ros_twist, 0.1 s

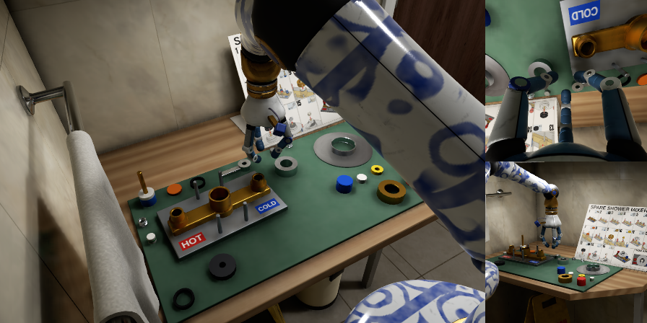R 597 -9 93, 0 0 -100, 66 75 0, 30, tips 0 -23 146, 20 11 146, -20 11 146. Camera 76 300 566, 69 -34 -64, -48 -87 -6

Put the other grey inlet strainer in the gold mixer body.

twist: {linear: {x: 0.165, y: -0.166, z: -0.046}, angular: {x: -0.01, y: -0.01, z: 0.04}}
gripper: {position: 0.030}
thumb: {thumb_x: 0.000, thumb_y: 0.000, thumb_z: 0.000}
index: {index_x: 0.000, index_y: 0.000, index_z: 0.000}
middle: {middle_x: 0.000, middle_y: 0.000, middle_z: 0.000}
